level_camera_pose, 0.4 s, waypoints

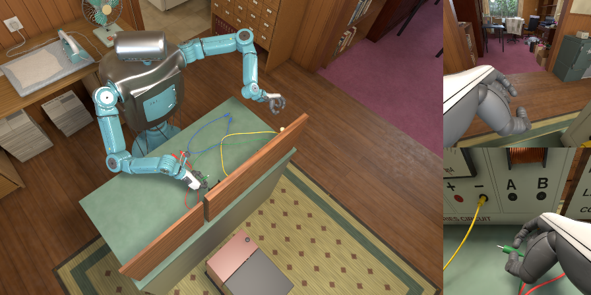R -32 1220 547, 51 74 45, 46 21 -86, 2, tips 18 33 108, 21 54 110, 7 45 63. L 366 1135 912, 52 71 -48, -68 1 -73, 14, tips 17 -26 107, 17 -68 108, 6 -43 75. Base. Camera 1294, 4 86 51, 100 -4 0
R492805387551574545546521414002t500500500i500500500m500500500 L591784478552571452432501427014t500500500i500500500m500500500 B500500500

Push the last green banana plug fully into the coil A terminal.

R495802386561572533518528406000t501504496i500490493 L591784478552571452432501427015m500500499
